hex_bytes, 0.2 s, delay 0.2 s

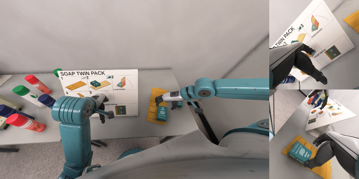R 181 484 252, -1 100 -1, -95 -1 32, 72, tips 15 3 124, 21 90 125, 4 90 125. L -152 418 198, 1 100 -5, 11 -6 -99, 96, tips 15 12 123, 21 -106 124, 4 -106 125. Base. Head -18 52. Camera 571, 0 79 62, 100 0 0

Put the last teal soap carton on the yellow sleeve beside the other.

8008008008008008003F38008008008008008008008008008008008008008008000008008008008008008008008008007F98007F6800800
